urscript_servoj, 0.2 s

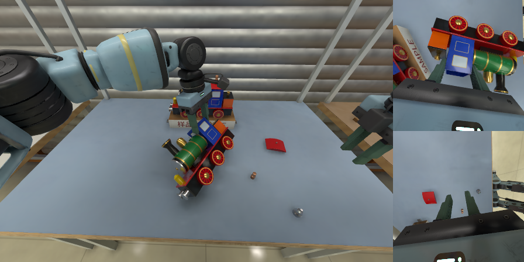R joints 152 69 -104 114 -75 98 -44, 446 -362 179, 0 1 -100, -100 3 0, 30. L joints 135 10 -96 67 113 -86 -65, 577 4 142, -11 -18 -98, -86 51 0, 55. Torso joints 318. Base. Camera 225 3 443, 73 3 -69, 4 -100 0
servoj([2.6567, 1.2125, -1.8137, 1.9857, -1.3078, 1.7121, -0.7741]) # right
rq_move(185) # right
servoj([2.3495, 0.1751, -1.6777, 1.1698, 1.9756, -1.4967, -1.1303]) # left
rq_move(128) # left
set_torso([0.318])
set_base([0.000, 0.000, 0.0000])

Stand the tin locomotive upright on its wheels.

servoj([2.6566, 1.2138, -1.8137, 1.9867, -1.3077, 1.7116, -0.7743]) # right
servoj([2.3972, 0.0927, -1.7128, 1.1283, 1.9164, -1.5523, -1.2049]) # left
rq_move(150) # left
